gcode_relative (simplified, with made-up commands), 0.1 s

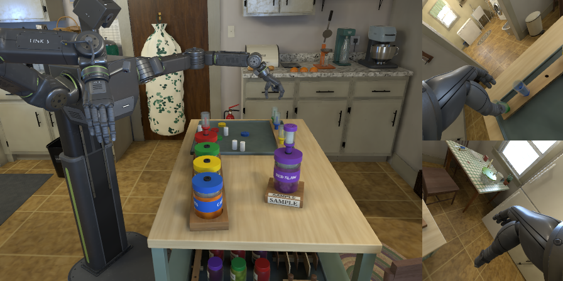R 478 -307 1185, 0 0 -100, 79 -62 0, 81, tips 13 -10 103, 18 89 104, 3 90 105, -11 90 102, -24 88 86. L 499 666 1035, 0 -2 -100, -91 -42 0, 47, tips 13 -10 105, 20 -69 105, 5 -69 105, -8 -34 56, -18 -33 50. Base. Camera 1059 -750 1447, -51 77 -39, 84 54 -2

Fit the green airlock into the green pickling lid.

T2 G91 G1 X-1.2 Y9.1 Z-10.6 A-0.1 B0.0 C1.3 S46.7
